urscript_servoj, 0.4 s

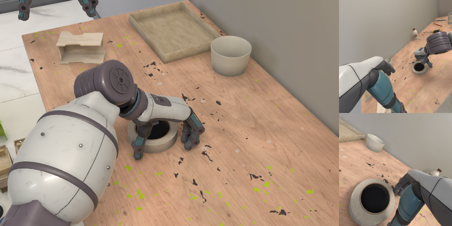R joints 103 16 -74 86 -143 76 -123, 874 111 24, 9 -1 -100, 98 17 9, 94, tips 21 -21 148, 29 94 156, 7 94 156. L joints 100 63 -39 122 69 -98 46, 657 315 269, 0 0 -100, -100 0 0, 119, tips 22 14 152, 30 -130 154, 6 -130 154. Torso joints 387. Camera 767 -497 671, 12 73 -67, 99 -17 0
servoj([1.8034, 0.2849, -1.2922, 1.4957, -2.4998, 1.3277, -2.1520]) # right
rq_move(54) # right
set_thumb([0.021, -0.021, 0.148]) # right
set_index([0.029, 0.094, 0.156]) # right
set_middle([0.007, 0.094, 0.156]) # right
servoj([1.7506, 1.1072, -0.6851, 2.1278, 1.2059, -1.7189, 0.8060]) # left
rq_move(0) # left
set_thumb([0.022, 0.014, 0.152]) # left
set_index([0.030, -0.130, 0.154]) # left
set_middle([0.006, -0.130, 0.154]) # left
set_torso([0.387])

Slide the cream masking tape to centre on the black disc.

servoj([1.8096, 0.2845, -1.2896, 1.4972, -2.4943, 1.3338, -2.1537]) # right
rq_move(44) # right
set_thumb([0.021, -0.004, 0.153]) # right
set_index([0.029, 0.117, 0.155]) # right
set_middle([0.006, 0.116, 0.155]) # right
